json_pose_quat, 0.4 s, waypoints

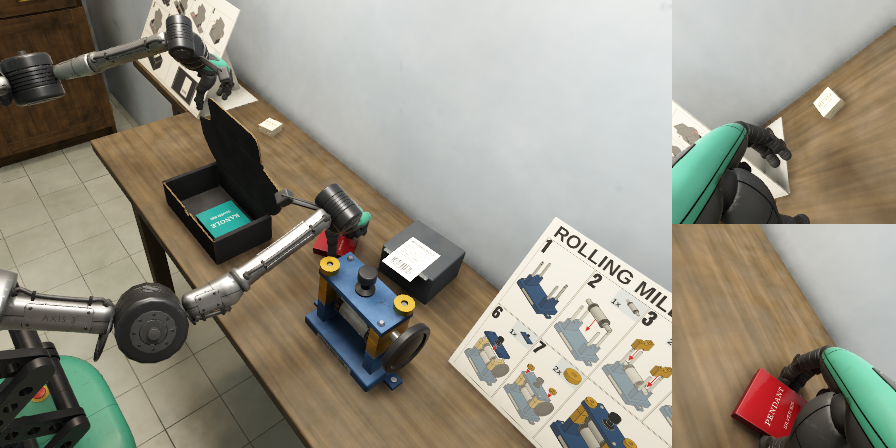R 710 -289 835, -1 1 -100, 82 57 0, 49, tips 15 13 125, 24 77 126, 7 77 125, -10 40 61, -21 40 55. L 685 168 953, -10 27 -96, -95 -31 1, 58, tips 15 -10 125, 24 -84 126, 6 -84 125, -10 -40 66, -22 -39 60. Base. Camera 229 -797 1559, 49 53 -69, 78 -62 7
{"right": {"position": [0.710, -0.289, 0.835], "rotation": [0.004, -0.462, -0.887, -0.001], "gripper": 0.049, "thumb": [0.015, 0.013, 0.125], "index": [0.024, 0.077, 0.126], "middle": [0.007, 0.077, 0.125], "ring": [-0.010, 0.040, 0.061], "little": [-0.021, 0.040, 0.055]}, "left": {"position": [0.685, 0.168, 0.953], "rotation": [0.080, -0.801, 0.581, 0.122], "gripper": 0.058, "thumb": [0.015, -0.010, 0.125], "index": [0.024, -0.084, 0.126], "middle": [0.006, -0.084, 0.125], "ring": [-0.010, -0.040, 0.066], "little": [-0.022, -0.039, 0.060]}, "base": [0.000, 0.000, 0.000]}

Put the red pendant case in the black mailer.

{"right": {"position": [0.709, -0.290, 0.858], "gripper": 0.033, "thumb": [0.016, 0.033, 0.122], "index": [0.023, 0.066, 0.124], "middle": [0.006, 0.067, 0.123], "ring": [-0.010, 0.040, 0.058], "little": [-0.021, 0.040, 0.053]}, "left": {"gripper": 0.059, "index": [0.024, -0.083, 0.126], "ring": [-0.010, -0.040, 0.067], "little": [-0.021, -0.039, 0.060]}}
